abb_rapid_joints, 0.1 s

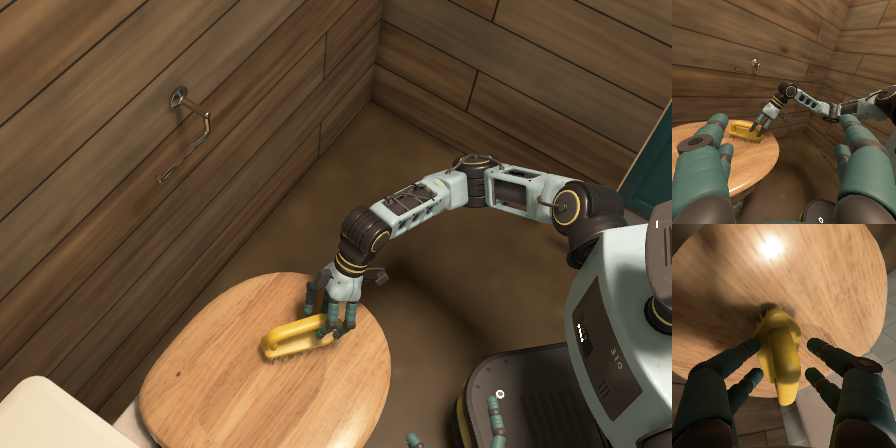R joints 26 47 -22 110 61 -82 -64, 520 -227 65, 37 32 -87, -17 95 28, 47, tips 19 -32 131, 19 32 131, -19 32 131, -19 -32 131. L joints 10 22 7 133 -80 77 -112, 386 81 292, 18 -98 -7, -96 -19 22, 112, tips 19 66 131, 19 -66 131, -19 -66 131, -19 66 131. Torso joints 299. Camera 709 449 1539, -15 -51 -85, -98 19 6
T_ROB_R: MoveAbsJ [25.9,47.4,-22.1,110.2,60.7,-81.6,-64.4], vmax, fine, tool0;
T_ROB_R: g_MoveTo 47.3;
T_ROB_R: Set_thumb [18.6,-31.8,131.3];
T_ROB_R: Set_index [18.6,31.7,130.8];
T_ROB_R: Set_middle [-18.6,31.7,130.8];
T_ROB_R: Set_ring [-18.6,-31.7,130.8];
T_ROB_L: MoveAbsJ [10.2,22.4,6.6,133.4,-80.2,76.5,-111.8], vmax, fine, tool0;
T_ROB_L: g_MoveTo 111.7;
T_ROB_L: Set_thumb [18.6,66.1,131.0];
T_ROB_L: Set_index [18.6,-66.2,131.0];
T_ROB_L: Set_middle [-18.6,-66.2,131.0];
T_ROB_L: Set_ring [-18.6,66.2,131.0];
Set_torso [299.2];

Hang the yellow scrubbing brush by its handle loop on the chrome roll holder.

T_ROB_R: MoveAbsJ [25.9,47.3,-22.2,110.2,60.6,-81.6,-64.4], vmax, fine, tool0;
T_ROB_R: g_MoveTo 38.5;
T_ROB_R: Set_thumb [18.6,-28.6,131.3];
T_ROB_R: Set_index [18.6,26.7,130.8];
T_ROB_R: Set_middle [-18.6,26.7,130.8];
T_ROB_R: Set_ring [-18.6,-26.7,130.8];
